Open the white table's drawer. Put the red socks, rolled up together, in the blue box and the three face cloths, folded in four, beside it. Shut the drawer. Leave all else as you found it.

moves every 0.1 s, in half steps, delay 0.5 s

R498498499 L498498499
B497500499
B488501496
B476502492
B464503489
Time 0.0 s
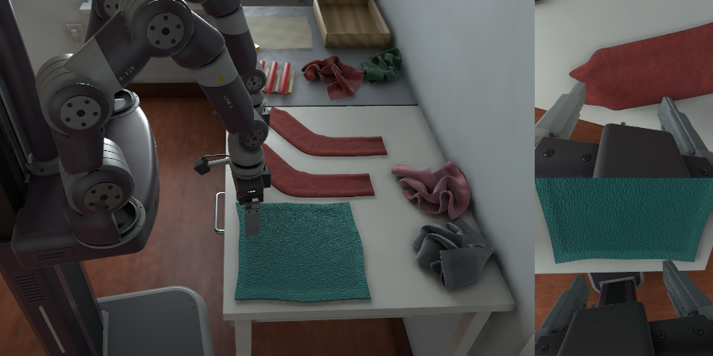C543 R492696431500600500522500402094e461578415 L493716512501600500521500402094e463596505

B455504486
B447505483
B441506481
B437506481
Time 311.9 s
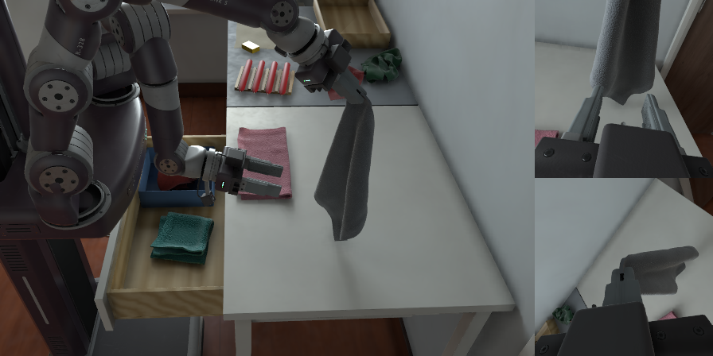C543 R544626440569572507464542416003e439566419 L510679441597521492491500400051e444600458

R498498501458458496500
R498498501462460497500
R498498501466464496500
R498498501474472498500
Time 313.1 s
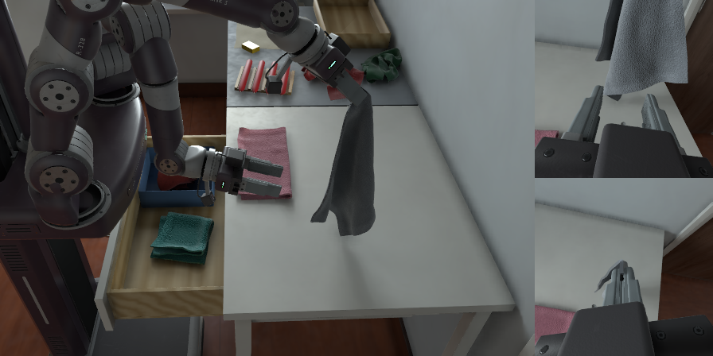C543 R544626440569572507534476409003e439566419 L510679441597521492491500400051e444600458

hold
R498498501498498500500
hold
R498498501500500500500
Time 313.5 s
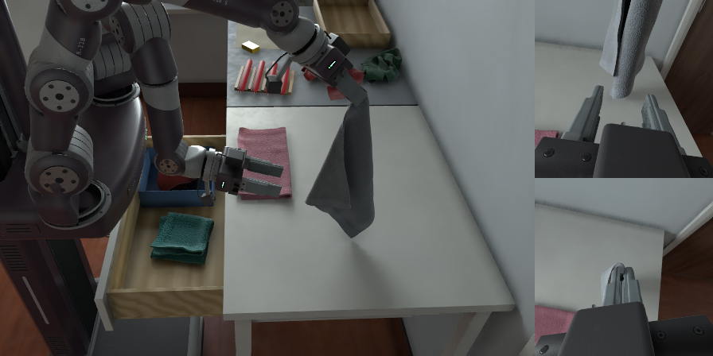C543 R544626441569572507534476409003e439566419 L510679441597521492491500400051e444600458

hold
hold
hold
hold
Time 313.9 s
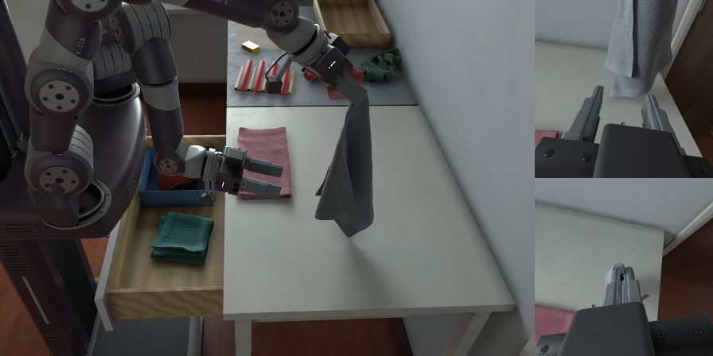C543 R544626441569572507534476409003e439566419 L510679441597521492491500400051e444600458

hold
hold
hold
hold
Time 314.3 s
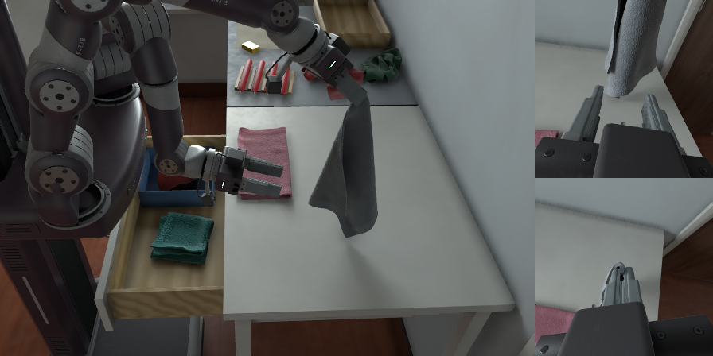C543 R544626441569572507534476409003e439566419 L510679441597521492491500400051e444600458

hold
hold
hold
hold
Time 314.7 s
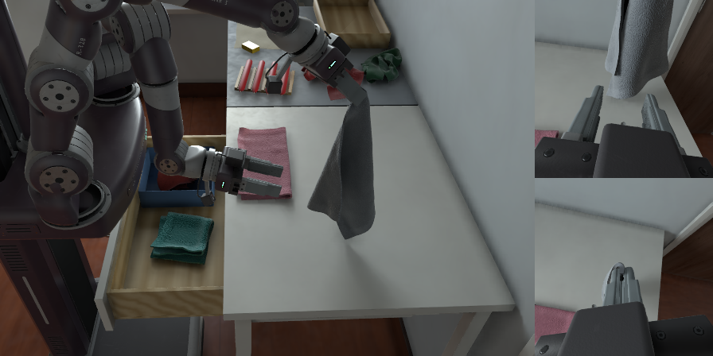C543 R544626441569572507534476409003e439566419 L510679441597521492491500400051e444600458

hold
hold
hold
hold
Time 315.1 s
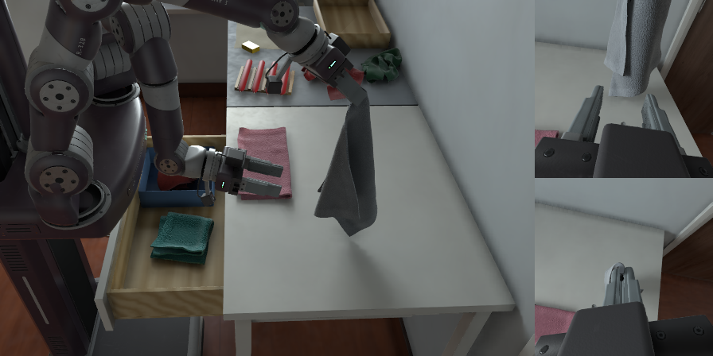C543 R544626441569572507534476409003e439566419 L510679441597521492491500400051e444600458

hold
hold
hold
hold
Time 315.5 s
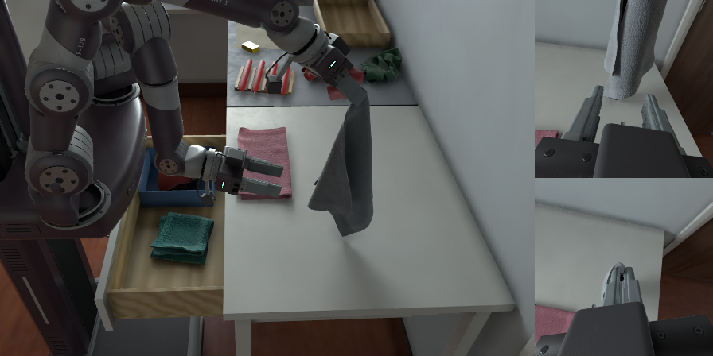C543 R544626441569572507534476409003e439566419 L510679441597521492491500400051e444600458

hold
hold
hold
hold
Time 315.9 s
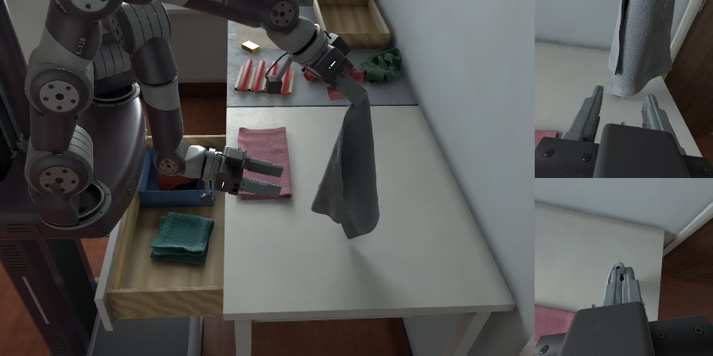C543 R544626441569572507534476409003e439566419 L510679441597521492491500400051e444600458

hold
hold
hold
hold
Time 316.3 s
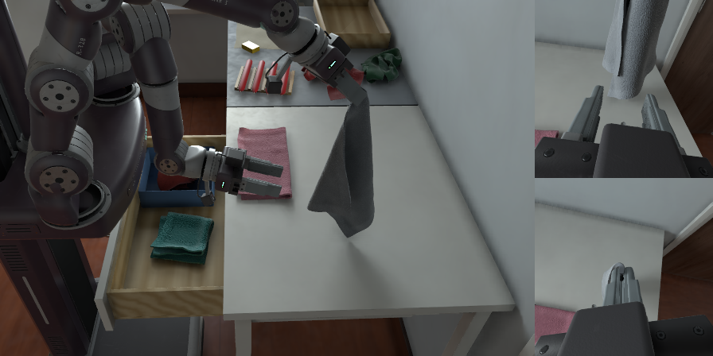C543 R544626441569572507534476409003e439566419 L510679441597521492491500400051e444600458

hold
hold
hold
hold
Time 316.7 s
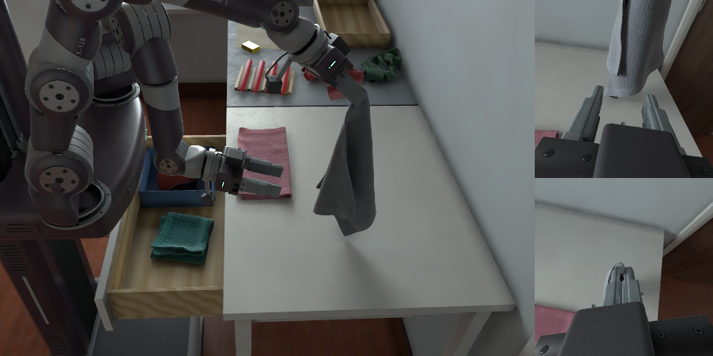C543 R544626441569572507534476409003e439566419 L510679441597521492491500400051e444600458

hold
hold
hold
hold
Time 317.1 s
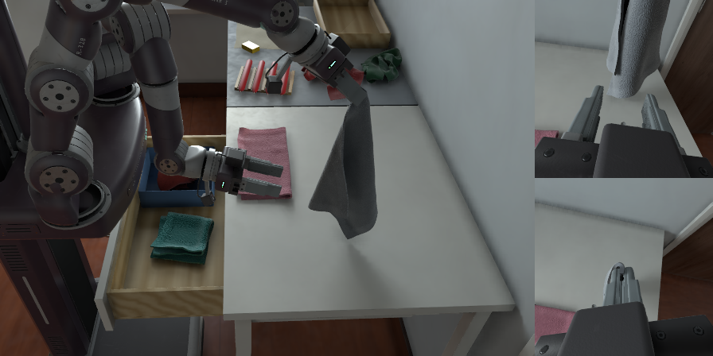C543 R544626441569572507534476409003e439566419 L510679441597521492491500400051e444600458

hold
hold
hold
hold
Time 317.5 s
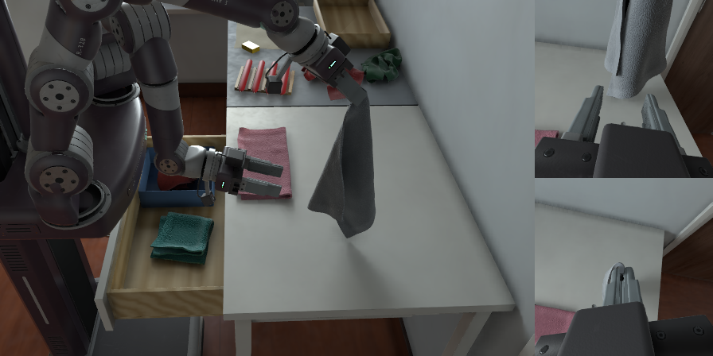C543 R544626441569572507534476409003e439566419 L510679441597521492491500400051e444600458

hold
hold
hold
hold
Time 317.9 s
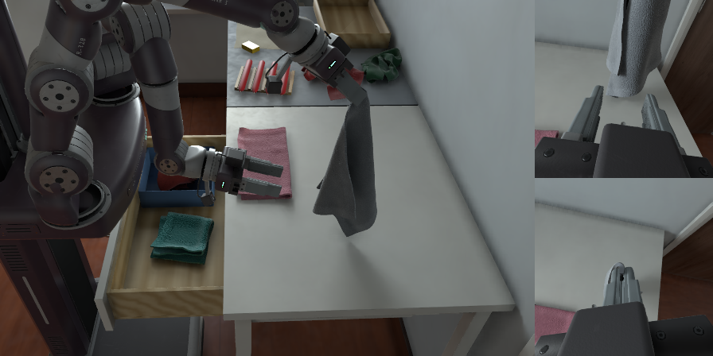C543 R544626441569572507534476409003e439566419 L510679441597521492491500400051e444600458

hold
hold
hold
hold
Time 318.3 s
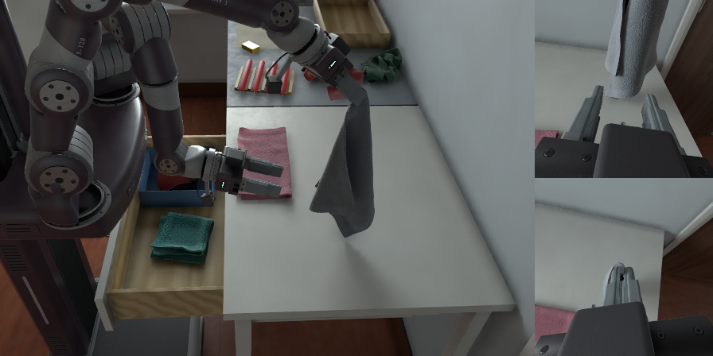C543 R544626441569572507534476409003e439566419 L510679441597521492491500400051e444600458

hold
hold
hold
hold
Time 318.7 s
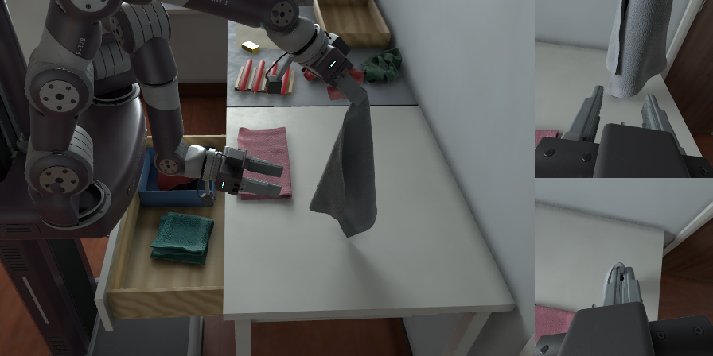C543 R544626441569572507534476409003e439566419 L510679441597521492491500400051e444600458

hold
hold
hold
hold
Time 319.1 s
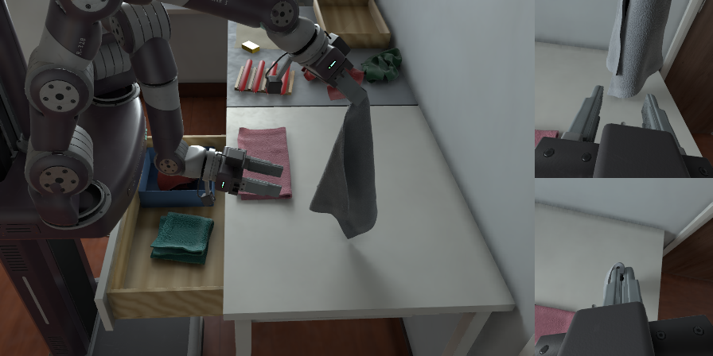C543 R544626441569572507534476409003e439566419 L510679441597521492491500400051e444600458

hold
hold
hold
hold
